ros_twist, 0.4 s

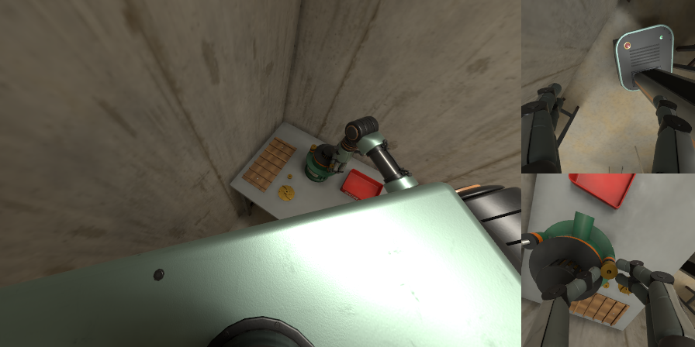R 392 -407 199, 0 0 -100, -95 32 0, 21, tips 0 -19 146, 12 19 147, -12 18 146. L 70 274 54, 0 0 -100, -27 -96 0, 126, tips 0 75 146, 12 -74 147, -12 -74 147. Base. Camera 111 -16 867, 42 -10 -90, -23 -97 0

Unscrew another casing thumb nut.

right_twist: {linear: {x: -0.003, y: -0.002, z: 0.002}, angular: {x: 0.00, y: 0.00, z: -2.08}}
right_gripper: {position: 0.029}
right_thumb: {thumb_x: 0.000, thumb_y: -0.011, thumb_z: -0.001}
right_index: {index_x: 0.000, index_y: 0.005, index_z: 0.000}
right_middle: {middle_x: 0.000, middle_y: 0.008, middle_z: 0.000}
left_twist: {linear: {x: 0.000, y: 0.000, z: 0.000}, angular: {x: 0.00, y: 0.00, z: 0.00}}
left_gripper: {position: 0.126}
left_thumb: {thumb_x: 0.000, thumb_y: 0.000, thumb_z: 0.000}
left_index: {index_x: 0.000, index_y: 0.000, index_z: 0.000}
left_middle: {middle_x: 0.000, middle_y: 0.000, middle_z: 0.000}
cmd_vel: {linear: {x: 0.000, y: 0.000}, angular: {z: 0.000}}
